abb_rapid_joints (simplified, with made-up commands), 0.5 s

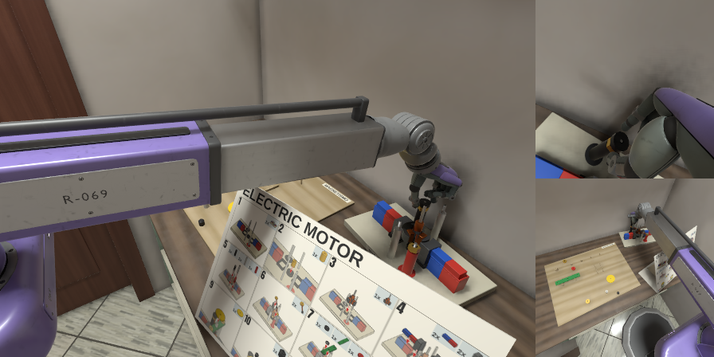R joints 8 84 254 -4 -47 7, 885 -106 112, 0 0 -100, 98 -22 0, 17, tips 15 23 122, 15 73 123, 7 37 86, -9 31 79, -18 32 70. Torso joints 696. Base. Camera 282 -422 584, 41 72 -57, 86 -51 -3
MoveAbsJ [7.6,83.6,254.0,-4.2,-47.0,7.1], v10, fine, tool0;
g_MoveTo 16.9;
Set_thumb [15.5,22.8,121.8];
Set_index [15.0,72.7,123.2];
Set_middle [6.6,36.6,86.5];
Set_ring [-8.6,31.5,78.5];
Set_little [-18.3,32.1,70.4];
Set_torso [695.8];
Set_base [0.0,0.0,0.0];

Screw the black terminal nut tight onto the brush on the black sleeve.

MoveAbsJ [7.6,83.5,253.4,-4.4,-46.5,7.1], v10, fine, tool0;
g_MoveTo 10.1;
Set_thumb [15.3,25.7,121.9];
Set_index [15.3,65.9,122.6];
Set_middle [6.6,36.0,86.2];
Set_ring [-8.7,31.2,77.3];
Set_little [-17.9,32.6,71.2];
